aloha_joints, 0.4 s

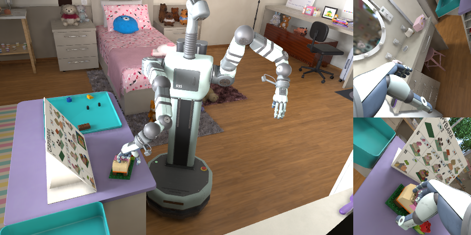R joints 101 -23 -10 40 52 -61 61, 626 -184 858, 3 -1 -100, 6 -100 2, 46, tips 12 -1 102, 11 80 102, 6 36 62, -8 34 55. L joints 154 3 -86 122 -71 -20 -37, 322 461 1040, 0 0 -100, -100 0 0, 81, tips 13 10 103, 18 -89 104, 3 -90 105, -11 -90 102. Torso joints 662. Base. Camera 1516 100 1688, -84 -8 -53, -14 99 6
[2.687, 0.049, -1.502, 2.121, -1.236, -0.350, -0.643, 1.00, 0.013, 0.010, 0.103, 0.018, -0.089, 0.104, 0.003, -0.090, 0.105, -0.011, -0.090, 0.102, 1.765, -0.400, -0.169, 0.694, 0.900, -1.059, 1.059, 0.58, 0.012, -0.001, 0.102, 0.011, 0.080, 0.102, 0.006, 0.036, 0.062, -0.008, 0.034, 0.055, 0.662, 0.000, 0.000, 0.000]

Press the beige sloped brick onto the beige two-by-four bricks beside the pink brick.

[2.688, 0.046, -1.501, 2.118, -1.236, -0.352, -0.637, 1.00, 0.013, 0.010, 0.103, 0.018, -0.089, 0.104, 0.003, -0.090, 0.105, -0.011, -0.090, 0.102, 1.771, -0.393, -0.162, 0.700, 0.889, -1.076, 1.051, 0.57, 0.012, -0.001, 0.102, 0.014, 0.079, 0.104, 0.006, 0.036, 0.061, -0.008, 0.033, 0.054, 0.661, 0.000, 0.000, -0.001]
